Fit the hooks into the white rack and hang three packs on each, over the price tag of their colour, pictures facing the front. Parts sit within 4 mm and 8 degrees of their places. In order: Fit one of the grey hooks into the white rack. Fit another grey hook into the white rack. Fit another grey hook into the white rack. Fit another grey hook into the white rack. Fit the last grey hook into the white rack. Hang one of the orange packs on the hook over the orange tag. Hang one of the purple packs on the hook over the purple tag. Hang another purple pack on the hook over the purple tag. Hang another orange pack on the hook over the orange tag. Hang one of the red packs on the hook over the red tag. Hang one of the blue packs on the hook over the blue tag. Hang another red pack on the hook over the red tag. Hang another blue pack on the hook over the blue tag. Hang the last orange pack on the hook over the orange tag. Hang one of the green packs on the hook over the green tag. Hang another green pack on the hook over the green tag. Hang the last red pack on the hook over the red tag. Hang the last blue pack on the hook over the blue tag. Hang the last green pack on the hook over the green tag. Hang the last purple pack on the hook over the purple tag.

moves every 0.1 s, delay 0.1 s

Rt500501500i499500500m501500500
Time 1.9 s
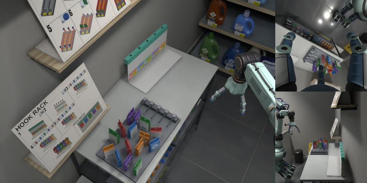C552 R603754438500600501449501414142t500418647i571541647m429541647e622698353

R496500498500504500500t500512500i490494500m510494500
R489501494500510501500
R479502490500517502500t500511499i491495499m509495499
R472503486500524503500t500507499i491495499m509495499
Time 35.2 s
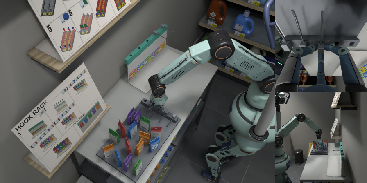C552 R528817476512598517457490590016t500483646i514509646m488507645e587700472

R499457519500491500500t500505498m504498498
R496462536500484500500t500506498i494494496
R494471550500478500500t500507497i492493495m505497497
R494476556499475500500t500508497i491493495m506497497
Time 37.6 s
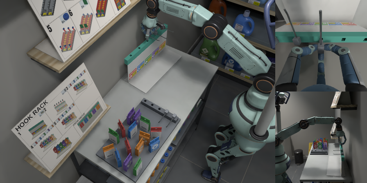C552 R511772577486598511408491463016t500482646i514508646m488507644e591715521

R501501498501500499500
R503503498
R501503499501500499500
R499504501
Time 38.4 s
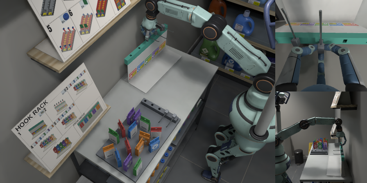C552 R511776577488599512408493463016t500482646i514508646m488507644e590716520

R500503500
hold
hold
R501508500500500501500
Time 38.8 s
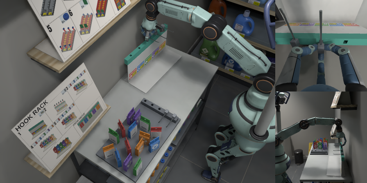C552 R511776577488598512408493463016t500482646i514508646m488507644e591716520

R501514500501500501500t500507497m502498499
R500514500
R500510500
R500505500
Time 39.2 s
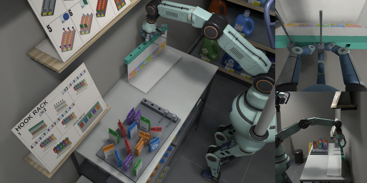C552 R511782577487598513408493462016t500483646i514508646m488507644e591715520

R500502500
Rt500508496i492491495m504497498
Rt500509496i491490494m505496498
Rt500507497i493492496m504497498
Rt500502499i497497499m501499499
Rt500499500i501501500m499501500
Rt500497500i503502500m497502500
Rt500495500i505502500m495503500
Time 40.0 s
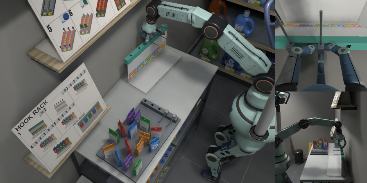C552 R511782577487598513408493462018t500481646i515509646m487507644e591715520

Rt500490500i510505500m491506501
Rt500489501i511505501m491505502
Rt500489501i511506501m493504502
R500499500i509504501
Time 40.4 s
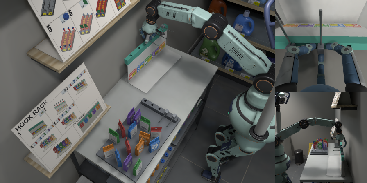C552 R511782577487598513408493462036t500473646i522513645m479512646e591715520

R500489500t500495501i506503502
R501478497500502501500t500504500i496498500m505498499
R506475483500507501500t500510498i488493497m510495496
R511479466500512500500t500504500i496498500m500501500
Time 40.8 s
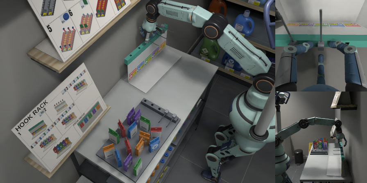C552 R512776576486598513407492465041t500469646i526515646m478512646e593710517

R516487452501517500500t500501500i498499500m500501500
R519496444501520501500t500499501i503502502m494503502
R520503441501521501500
R520508440501521500500
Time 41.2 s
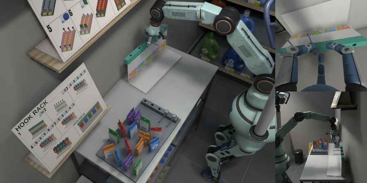C552 R519772555489598518401490490035t500473646i522513646m479512646e602691502

R519512441500522500500
R518516443500522500500
R519519444500522500500
R519521444501522500500
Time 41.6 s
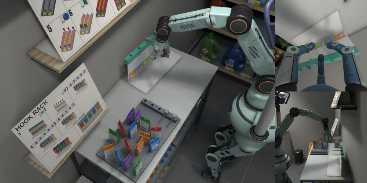C552 R527778529494597522403489522037t500473646i523513647m477513646e608683491

R518522444501522500500
R517523445500522500500
R518523446500521500500
R518524445500521499500
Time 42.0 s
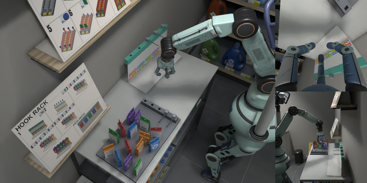C552 R535787505501597525415488552037t500473646i523513647m477513646e608681482

R518524445501522499500
R518524445501522500500
R517524445501522500500
R517524447500521500500
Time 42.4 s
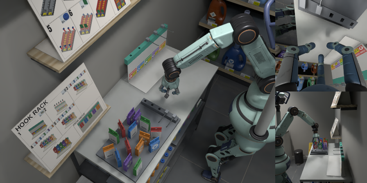C552 R543798480509596525436486576037t500473646i523513647m477513646e604684472

R515527454500518499500
R512529464500514499500
R506528480499508500500
R502524493
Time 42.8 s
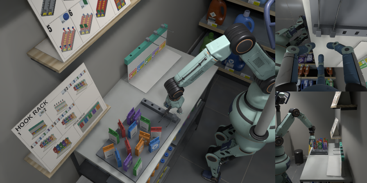C552 R549810462516596523456486589037t500473646i523513647m477513646e598690464

R500514500
R500504501500500500500
R500500500
hold
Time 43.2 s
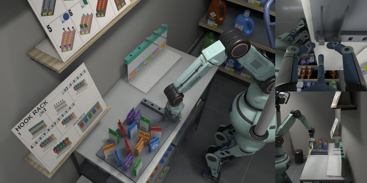C552 R549815462516596523457486589037t500473646i523513647m477513646e596691464

R500501500
R498507500
R497514499
R498517499
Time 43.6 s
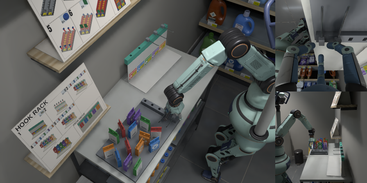C552 R548817461516596523457486589037t500473646i523513647m477513646e594693464

R499515500t500505500i495497500m504498500
R500508500t500510500m508495500
R500503500t500504500m505497500
Rt500505500i495497500m504498500
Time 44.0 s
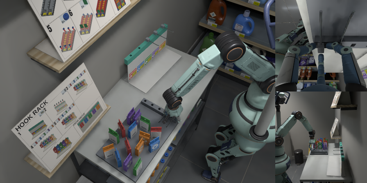C552 R548822461516596523457486589027t500480646i519511647m481510646e592696463

Rt500501499i497499499
Rt500505498i494496497m506497497
Rt500501499i497498498m502499499
Rt500505498i493495497m506496497
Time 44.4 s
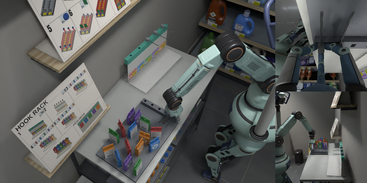C552 R548822461516596523457486589019t500482646i515509646m486508645e592696463

Rt500509497i489493495m509495496
Rt500510496i488492494m511494495
R500498500t500508497i491494496m507496497
R500488500t500506498i493495497m504497498
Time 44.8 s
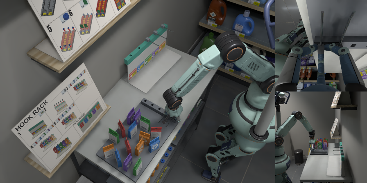C552 R548822461516596523457486589016t500483646i514509646m488507644e592695463

R500477501
R498465507500497500500
R494459515500493500500t500506497i493494496
R486464530499486500500
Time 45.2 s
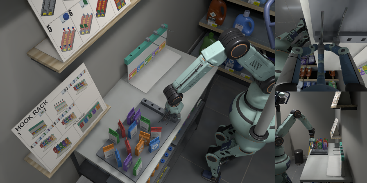C552 R547810463515596523454486588016t500483646i514509646m487507645e599688466

R480473544499480500500t500507497i492493496m506497497
R477478550500477500500t500506497i493494496m505498497
R477479551500477500500t500507497i492493496m506497497
R476479551500476500500t500508496i491492494m507496496
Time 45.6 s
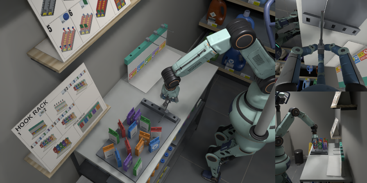C552 R538798482508597525431487571016t500483646i514509646m488507644e603685475

R476479551500476501500t500509496i489492494m508495496
R477479551500476501500
R478479551500476500500
R477479551500476500500
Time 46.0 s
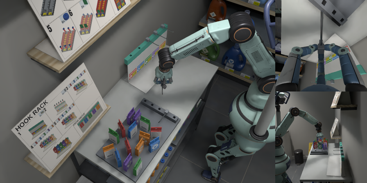C552 R528789504498597525410487542015t500483646i514508646m488507644e604684484

R476479551500476500500
R476479551500476500500
R477478551500476500500
R477479552499476500500i491492495m506496497
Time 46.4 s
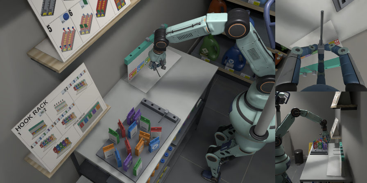C552 R518780527490597522401488508015t500483646i514508646m488507644e602688493

R476479551499476500500i490491494m508495496
R476480550500477501500
R476483547500479501500
R475490540501485500500
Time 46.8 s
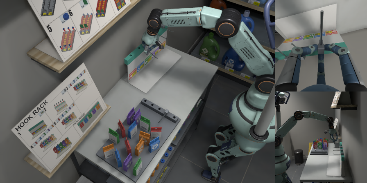C552 R508771549484597516404488474015t500483646i514508646m488506644e595699505

R476499532501491500500
R482507519500495501500
R490512509
R496508502t500508496i492492495m505496497
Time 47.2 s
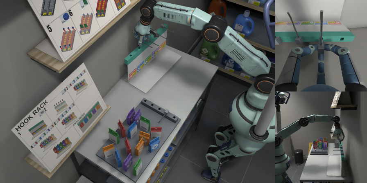C552 R499771561482597513408488462015t500483646i514508646m488506644e587713512

R499503500t500506497i494493496m503498498
hold
hold
R501502498501500499500
